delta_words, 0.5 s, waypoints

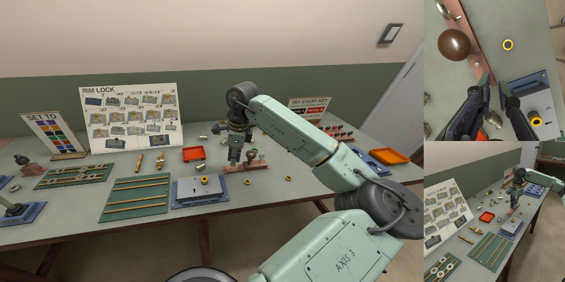R 81 405 404, -1 100 0, -22 0 -97, 14. Base. Camera 489, 0 61 79, 100 0 0

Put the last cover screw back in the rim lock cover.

R right 25 down 38 away 28 ccw 22 tipright 1 B500500500
